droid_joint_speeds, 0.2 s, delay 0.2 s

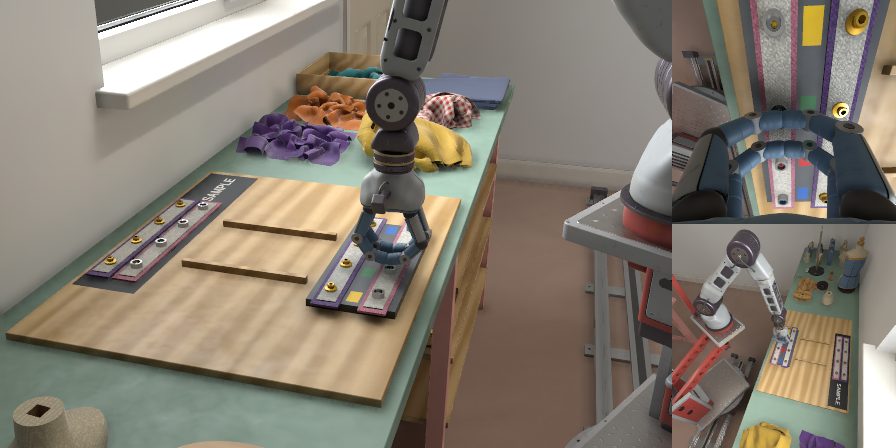R joints 58 37 131 2 12 2, 496 -341 40, 1 0 -100, 48 -88 0, 0, tips 18 -6 129, 18 3 129, -18 5 129, -18 -5 129. Torso joints 416. Base. Camera 1322 362 581, -65 -64 -41, -71 71 0

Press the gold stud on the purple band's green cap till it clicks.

[0.01, 0.12, -0.35, 0.00, 0.23, -0.01, 1.00, 0.000, 0.000, 0.000, 0.000, 0.000, 0.000, 0.000, -0.005, -0.003, 0.000, 0.005, -0.005, 0.000, 0.000, 0.000, 0.00]
